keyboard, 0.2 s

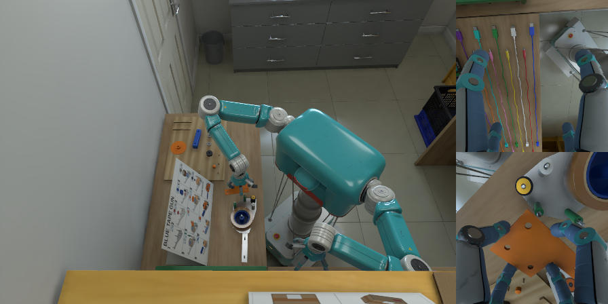R -12 1369 700, 0 100 1, -100 1 -10, 65, tips 0 -43 123, 39 0 123, 0 35 123, -38 0 123. L 239 1171 309, 0 100 0, -66 0 75, 126, tips 0 73 123, 73 0 123, 0 -73 123, -73 0 123. Camera 1476, -4 83 55, 100 5 0

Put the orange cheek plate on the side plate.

R> d22 f3 s28 e5 x15
